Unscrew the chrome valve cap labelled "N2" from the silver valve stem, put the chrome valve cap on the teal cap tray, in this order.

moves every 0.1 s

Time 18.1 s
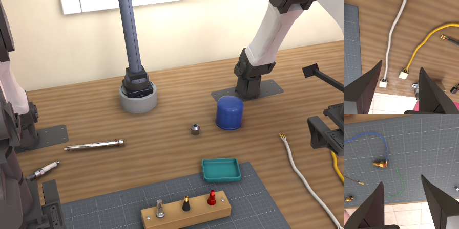C539 R440639348500600502594499533075 L579640397499600501594501534075

R500500500500500500492
R505500503500507501500
R514500508500517502489
R529500513499527502500
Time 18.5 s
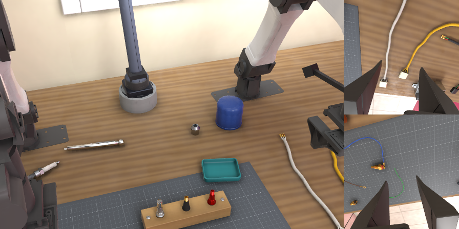C539 R444639349500600502598500519056 L579640397499600501594501534075

R543500518499534502488
R552499521498539501500
R554498521497540501489
R555498521497541501500
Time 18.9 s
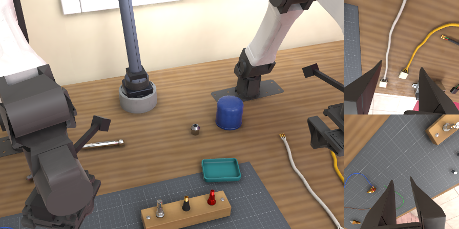C539 R464640357499600503594502467033 L579640397499600501594501534075

R556497521498540501495
R556499521498540501500
R556501519497540502500
R548506517498537502500
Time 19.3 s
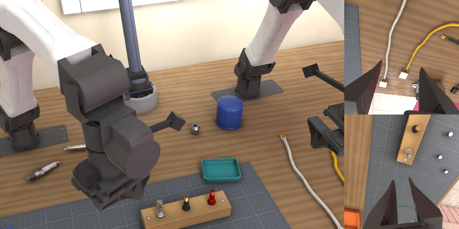C539 R486640365499600502563502422028 L579640397499600501594501534075

R536512516499532502500
R521513511500522502500
hold
R503508503501503502500
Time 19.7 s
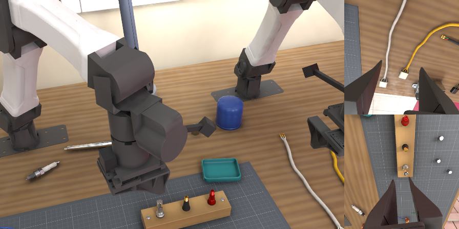C539 R493642369498600502541502409028 L579640397499600501594501534075

hold
R500507501
R501510498500501502500
R503517495500502501500
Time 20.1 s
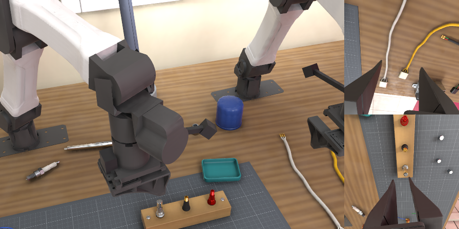C539 R493643368498600502540503408028 L579640397499600501594501534075

R505522494500503501500
R504524496500503501500
R501522497501503501500
R499519499
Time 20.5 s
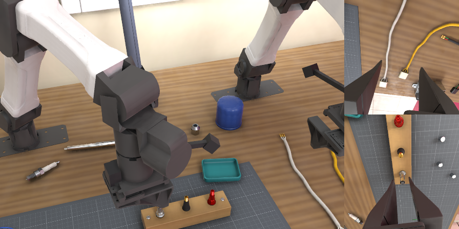C539 R494649367498600502537502407028 L579640397499600501594501534075

R499514499
R499510499500502501500
hold
hold
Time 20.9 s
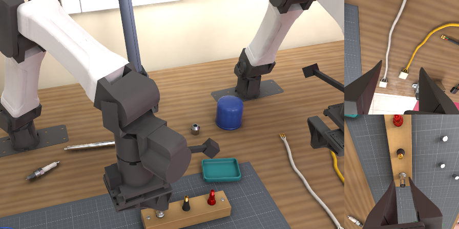C539 R494651367498600502536502407028 L579640397499600501594501534075

R499505498501501501472
hold
R500505499500500501500
hold
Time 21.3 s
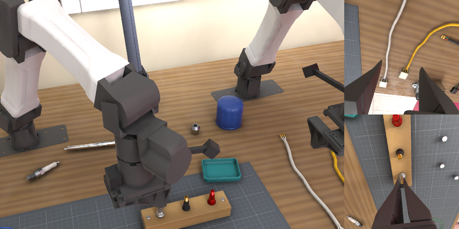C539 R494651367498600502537502407009 L579640397499600501594501534075

hold
R499503500501485501500
R500500501502462500500
R501499502502444499500
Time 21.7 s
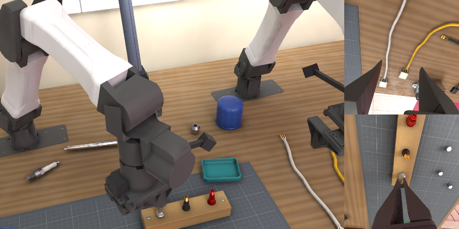C539 R494651367497600502563503423009 L579640397499600501594501534075

R501499502502437499500
R501498501502436498500
R500499499502437498500
R500499499501437498500
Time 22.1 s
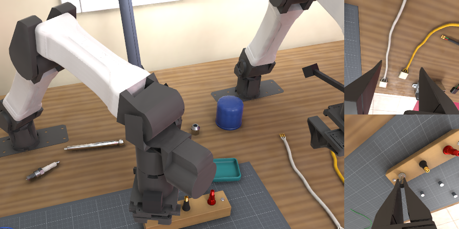C539 R494651368497600503600503498009 L579640397499600501594501534075

R500499498501437498500
R500499498501437498500
R500499498501438498500
R501498498500438497500
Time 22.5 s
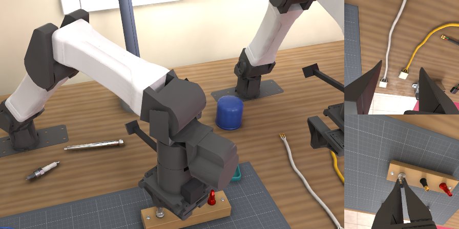C539 R493651368497600503567500574009 L579640397499600501594501534075

R501496497499438497500
R502495498499437497500
R502495498500437497500
R503495498500436497500
